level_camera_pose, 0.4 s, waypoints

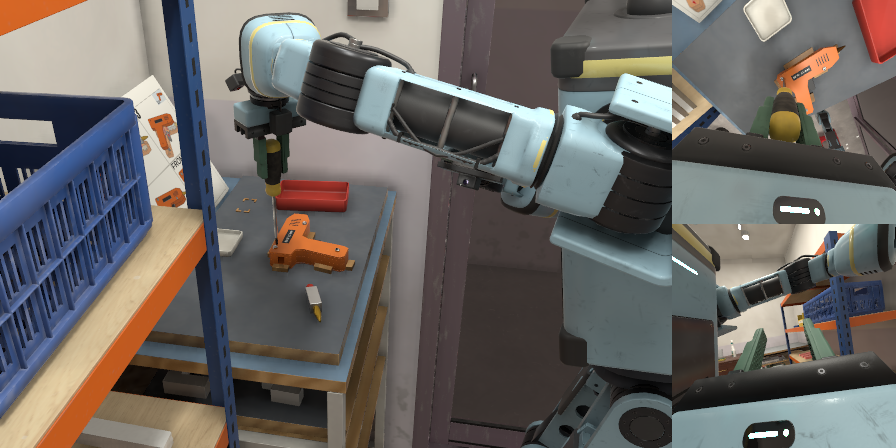R 192 436 990, -42 -48 -77, -87 -3 50, 52. L -111 495 1073, -2 100 1, 82 1 57, 29. Base. Camera 1571, 0 49 87, 100 0 0
R548609498458452423413497550052 L472624518498600501582501557029 B500500500

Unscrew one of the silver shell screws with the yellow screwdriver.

L472625518496600499502501600000
